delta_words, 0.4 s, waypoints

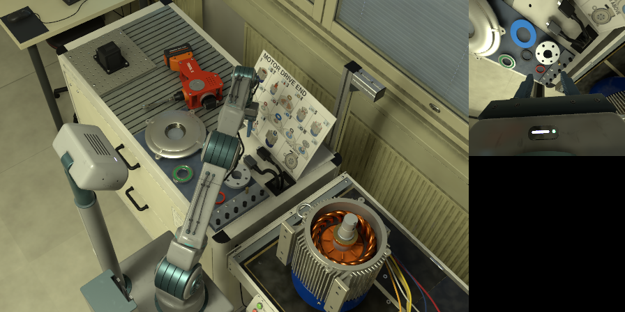R 45 1546 1233, -4 98 -20, 97 0 -23, 55. Base. Camera 1798, 1 81 59, 100 -2 0

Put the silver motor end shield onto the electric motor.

R left 97 down 52 away 72 tipaway 5 cw 6 tipright 2 close 5
